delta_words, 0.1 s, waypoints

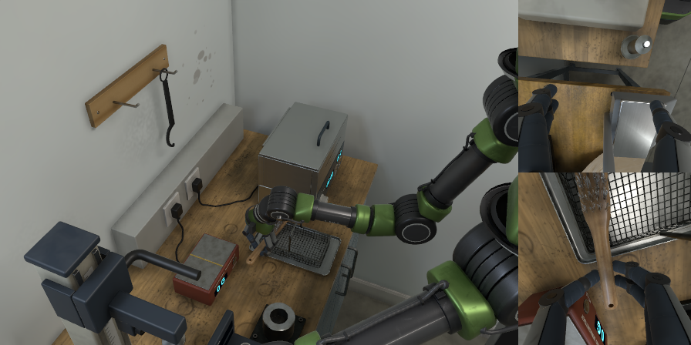R 2 1111 920, -1 100 -1, 82 0 -57, 15, tips 0 -14 144, 12 17 146, -12 19 146. L -233 962 167, 0 100 0, 92 0 -40, 126, tips 0 75 145, 12 -74 147, -12 -74 147. Camera 1166, 0 66 75, 100 0 0

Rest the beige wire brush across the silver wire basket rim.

R left 6 up 2 away 3 cw 9 close 15t500523488i500478491m500480492 L right 0 tipaway 0
